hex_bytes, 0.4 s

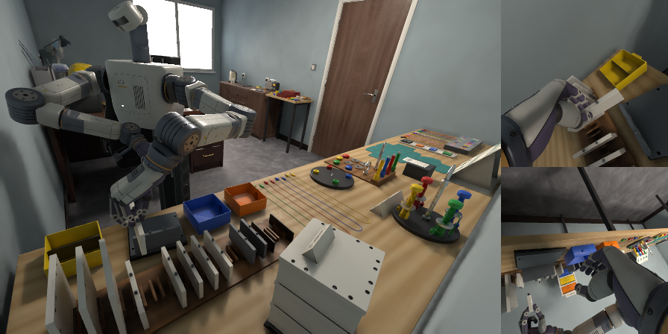R -315 404 726, 46 -1 -89, 63 71 32, 27, tips 15 26 125, 21 67 125, 4 68 125, -12 69 122, -28 71 109. L -234 354 410, 0 100 -1, 85 0 53, 6, tips 15 -37 125, 21 -58 126, 4 -58 126, -10 -40 66, -21 -39 59. Base. Camera 1314, 4 44 90, 100 -8 0

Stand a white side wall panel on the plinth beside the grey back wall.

800800800800800800B88800800800800800800800800800800800800800800800BFC75A7D78027F98B6FFF800800800800800800800800800800800800800800800800800800
